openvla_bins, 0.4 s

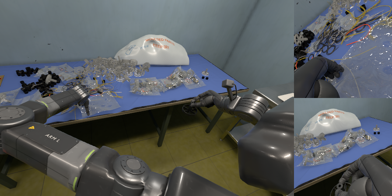R 214 22 606, -72 32 62, 36 -59 72, 3, tips 15 34 124, 16 60 125, 6 45 64, -10 43 57, -22 41 52. L -380 62 821, -9 75 66, 53 60 -60, 83, tips 15 3 125, 21 -98 127, 4 -92 127, -13 -96 124, -30 -95 107. Camera 633, 9 -75 -65

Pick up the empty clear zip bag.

128 128 128 128 128 128 0 128 128 128 128 128 128 128 128 128 128 128 128 128 128 128 128 128 128 128 128 128 255 128 130 127 128 126 127 129 119 125 128 124 127 130 125 126
